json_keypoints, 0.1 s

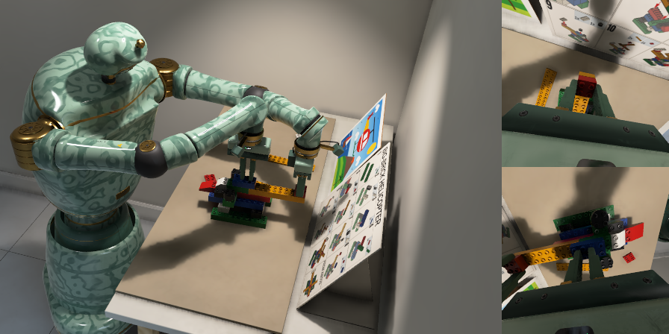R 531 124 140, 1 0 -100, -92 -40 0, 13. L 672 185 126, 1 0 -100, 40 -92 1, 30. Base. Camera 1162 -914 1084, -41 69 -60, 83 56 7
{"right": {"points": [530.1, 124.8, 260.3, 545.7, 130.8, 140.4, 515.6, 117.6, 140.3]}, "left": {"points": [670.4, 185.6, 246.1, 681.5, 162.0, 126.3, 661.6, 208.3, 125.9]}, "base": [0.0, 0.0, 0.000]}

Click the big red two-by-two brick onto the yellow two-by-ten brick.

{"right": {"points": [530.9, 125.8, 248.8, 546.6, 131.2, 128.8, 516.0, 117.7, 128.8]}, "left": {"points": [672.1, 185.5, 237.5, 680.2, 166.6, 117.5, 664.2, 203.8, 117.4]}, "base": [-0.1, 0.1, 0.000]}
